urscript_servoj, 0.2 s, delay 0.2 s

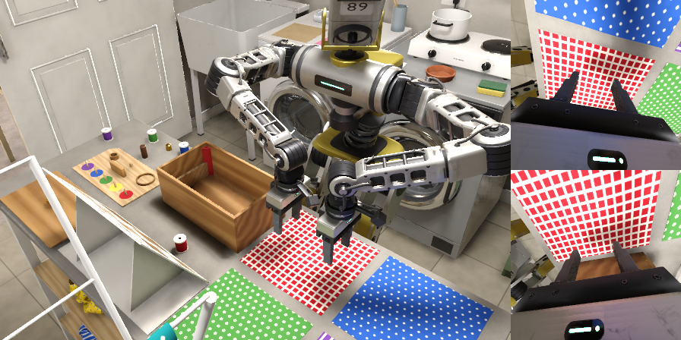R joints 103 -6 -111 79 107 -75 -10, 407 82 73, 0 -5 -100, 100 0 0, 60. L joints 107 53 -116 113 95 -75 -34, 407 231 72, 0 0 -100, 100 0 0, 60. Torso joints 394. Base. Camera 1049 610 852, -57 -56 -59, -67 74 -5
servoj([1.7925, -0.0970, -1.9291, 1.3804, 1.8657, -1.3026, -0.1813]) # right
rq_move(116) # right
servoj([1.8651, 0.9333, -2.0271, 1.9641, 1.6525, -1.3060, -0.5880]) # left
rq_move(115) # left
set_torso([0.394])
set_base([0.000, 0.000, 0.0000])

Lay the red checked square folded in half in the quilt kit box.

servoj([1.7171, -0.1235, -2.0040, 1.3577, 1.8159, -1.2184, -0.1717]) # right
servoj([1.7661, 0.9156, -2.0646, 1.9414, 1.5593, -1.2110, -0.5696]) # left
set_base([0.000, 0.000, -0.0001])
